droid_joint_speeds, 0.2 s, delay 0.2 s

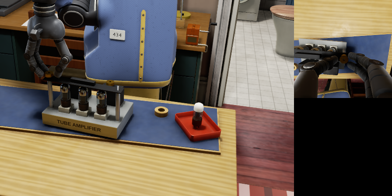R joints 156 33 -139 120 -61 43 -91, 620 -234 192, 0 1 -100, -26 -97 0, 28, tips 0 -26 176, 15 24 178, -15 24 178. Torso joints 453. Camera 1725 33 725, -87 3 -49, 1 100 5

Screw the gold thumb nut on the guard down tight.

[0.08, -0.07, -0.14, 0.02, 0.16, 0.02, -1.82, 0.82, 0.000, 0.008, 0.000, 0.000, -0.006, 0.000, 0.000, -0.005, 0.000, 0.002]
